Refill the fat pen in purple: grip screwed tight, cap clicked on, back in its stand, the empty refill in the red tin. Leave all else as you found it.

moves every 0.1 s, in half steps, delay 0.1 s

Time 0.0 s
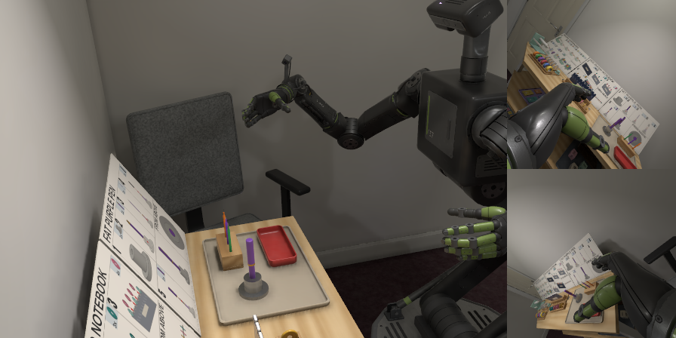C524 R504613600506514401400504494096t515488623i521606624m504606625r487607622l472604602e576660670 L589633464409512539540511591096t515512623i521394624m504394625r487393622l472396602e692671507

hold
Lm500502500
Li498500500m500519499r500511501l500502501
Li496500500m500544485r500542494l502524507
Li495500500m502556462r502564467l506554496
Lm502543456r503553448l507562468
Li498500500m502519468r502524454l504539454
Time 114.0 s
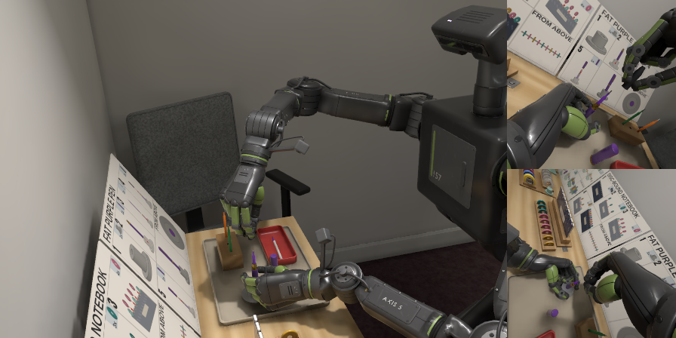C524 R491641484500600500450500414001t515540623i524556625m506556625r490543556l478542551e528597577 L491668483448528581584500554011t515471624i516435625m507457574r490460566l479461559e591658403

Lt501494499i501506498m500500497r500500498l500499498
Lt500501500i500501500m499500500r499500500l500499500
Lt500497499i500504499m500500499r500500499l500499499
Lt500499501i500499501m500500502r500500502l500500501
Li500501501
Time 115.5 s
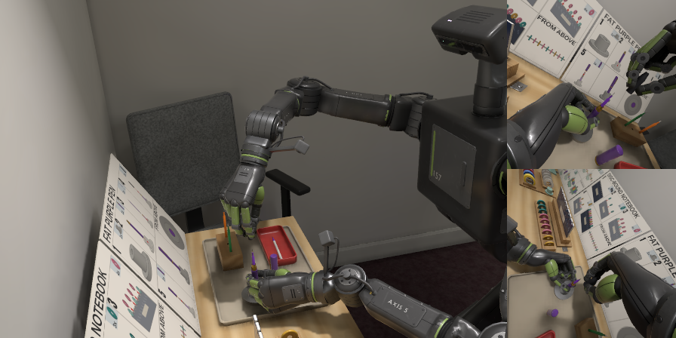C524 R491641484500600500450500414001t515540623i524556625m506556625r490543556l478542551e528597577 L491668481448528581584500554000t515464624i516442626m507457572r490460563l479461557e592657403

Lm500500497l500500498
Lm500500497r500500497l500500498
Lm500500497r500500497l500500498
hold
Lm500500497r500499497l500499498
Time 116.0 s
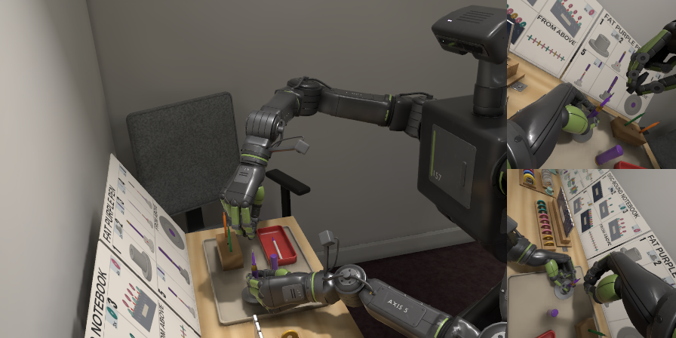C524 R491641484500600500450500414001t515540623i524556625m506556625r490543556l478542551e528597577 L491668481448528581584500554000t515464624i517443625m507456567r490460559l479461553e592657403

hold
Lt501492498i501507498r500499499
Lt500497499i500502499m500500501r500501501l500501501
Lt500501500i500499500l500501501
Lt500503500i500497500
Lt500505500i500495500
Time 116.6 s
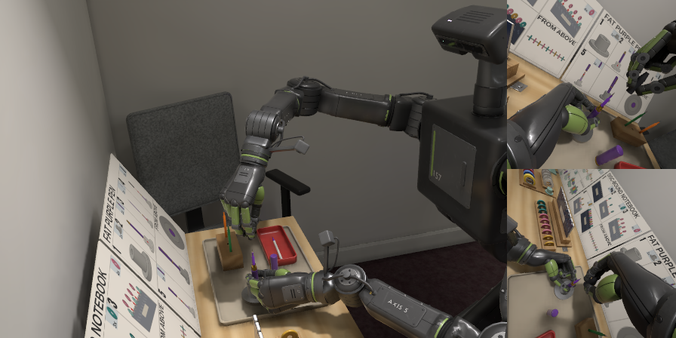C524 R491641484500600500450500414001t515540623i524556625m506556625r490543556l478542551e528597577 L491668481448528581584500554003t515466625i517441626m507456566r490460558l478461553e592657403

Lt500508499i499491499m500500502r500500503l500500503
Li499493500m500499504
Lt500504500i499496500m500500504r500500503l501501503
Lt500501500m500499504r500499504l501501503
hold
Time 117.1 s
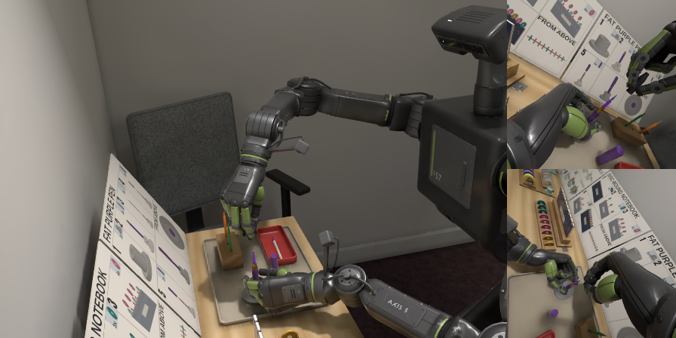C524 R491641484500600500450500414001t515540623i524556625m506556625r490543556l478542551e528597577 L491668481448528581584500554014t515474624i516433625m507456570r490460562l479462557e592657403

Lt500499500m499500502r500499503
Lm499500502l500500501
Lr500500502
Lm500500502l500499501
hold
Li500501500m500501501
L500500502t500495499i500504499m500501500r500500499
L500502502t500496500i500504500r499500500
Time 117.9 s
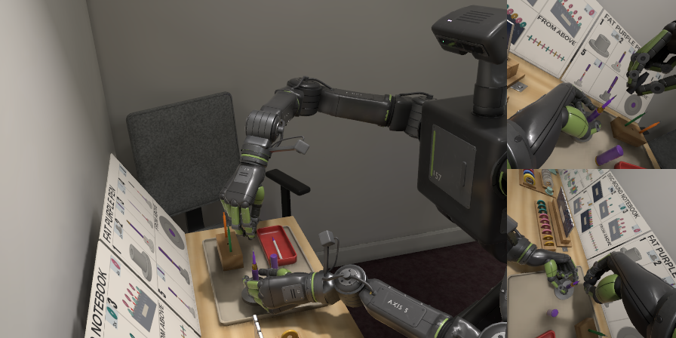C524 R491641484500600500450500414001t515540623i524556625m506556625r490543556l478542551e528597577 L491668481448528581584500554012t515472624i516434625m506457574r490460566l479461559e592657403

Lt500496500i500504500
Lt500497501
Lt500497500i500504500
Lt500496500i500504500
Lt499495500i500505500
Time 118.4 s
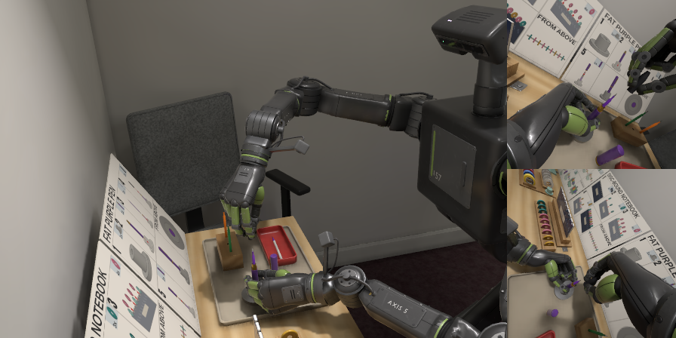C524 R491641484500600500450500414001t515540623i524556625m506556625r490543556l478542551e528597577 L491669481448528581584500554004t516467624i516440625m506457574r490460566l479461559e592658403

Li500505500
Lt499501500i500503500
Lt501495498i501504498r500500499
Lt501490497i501508497m500500498r500500497l500500498
Lt501488496i501508497m500500497l501500497
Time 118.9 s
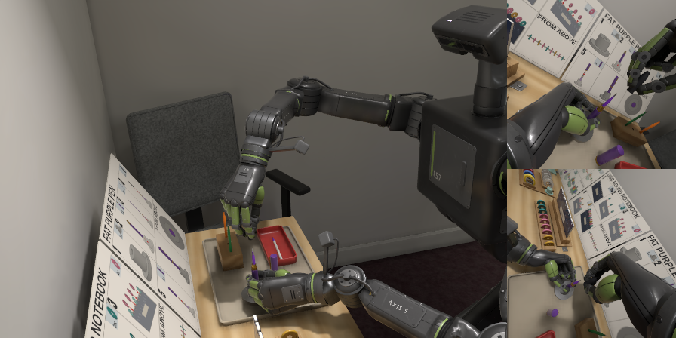C524 R491641484500600500450500414001t515540623i524556625m506556625r490543556l478542551e528597577 L491669481448528581584500554000t515465624i516443625m506457573r490460565l478461559e592658403

Lr500500497
Li502508497m500500497r500500497l501499498
Lm500500497l501499498
Lm500500497r500500497l500500498
Li501508497m500500497l500500498
Lm500500497r500499497l500500498
hold
